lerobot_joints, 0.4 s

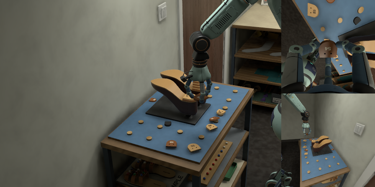R joints -32 17 113 -3 45 90, 365 233 204, 0 1 -100, 57 -82 -1, 49, tips 0 -33 146, 28 16 146, -28 16 146. Torso joints 309. Base. Camera -188 1582 1001, 47 -75 -47, -86 -50 -7
{"j1.pos": -32.4, "j2.pos": 17.1, "j3.pos": 113.3, "j4.pos": -3.5, "j5.pos": 45.2, "j6.pos": 89.9, "grip.pos": 34, "thumb_x.pos": 0.0, "thumb_y.pos": -32.8, "thumb_z.pos": 145.7, "index_x.pos": 27.9, "index_y.pos": 15.7, "index_z.pos": 145.6, "middle_x.pos": -27.8, "middle_y.pos": 16.3, "middle_z.pos": 145.9, "t1.pos": 309.2, "forward.pos": 0.0, "left.pos": 0.0, "turn_left.pos": 0.0}

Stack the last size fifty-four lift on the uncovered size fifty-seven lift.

{"j1.pos": -25.8, "j2.pos": 17.5, "j3.pos": 109.3, "j4.pos": -2.7, "j5.pos": 49.1, "j6.pos": 43.0, "grip.pos": 24, "thumb_x.pos": 0.0, "thumb_y.pos": -23.1, "thumb_z.pos": 142.8, "index_x.pos": 15.8, "index_y.pos": 9.2, "index_z.pos": 141.3, "middle_x.pos": -15.7, "middle_y.pos": 8.8, "middle_z.pos": 141.6, "t1.pos": 309.2, "forward.pos": 0.0, "left.pos": 0.2, "turn_left.pos": 0.0}
